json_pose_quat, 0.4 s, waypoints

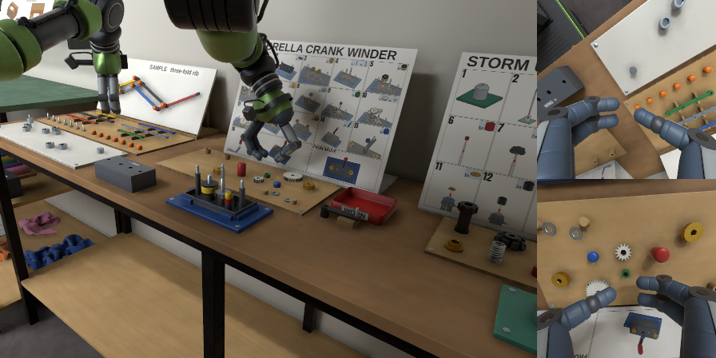R 587 11 43, 0 0 -100, -2 100 0, 24, tips 0 -21 129, 12 20 131, -12 20 130. L 460 377 109, 0 0 -100, 62 79 0, 17, tips 0 18 129, 12 -17 131, -12 -17 131. Base. Camera -50 -405 302, 78 51 -37, 56 -83 5
{"right": {"position": [0.587, 0.011, 0.043], "rotation": [0.000, 0.009, -1.000, -0.001], "gripper": 0.024, "thumb": [0.000, -0.021, 0.129], "index": [0.012, 0.020, 0.131], "middle": [-0.012, 0.020, 0.130]}, "left": {"position": [0.460, 0.377, 0.109], "rotation": [0.001, -0.328, -0.945, 0.002], "gripper": 0.017, "thumb": [0.000, 0.018, 0.129], "index": [0.012, -0.017, 0.131], "middle": [-0.012, -0.017, 0.131]}, "base": [0.000, 0.000, 0.000]}

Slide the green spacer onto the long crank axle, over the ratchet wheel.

{"right": {"position": [0.585, 0.011, 0.034], "rotation": [0.001, -0.009, -1.000, 0.001], "gripper": 0.020, "thumb": [0.000, -0.018, 0.128], "index": [0.012, 0.017, 0.130], "middle": [-0.012, 0.018, 0.129]}, "left": {"gripper": 0.016, "thumb": [0.000, 0.017, 0.130]}}
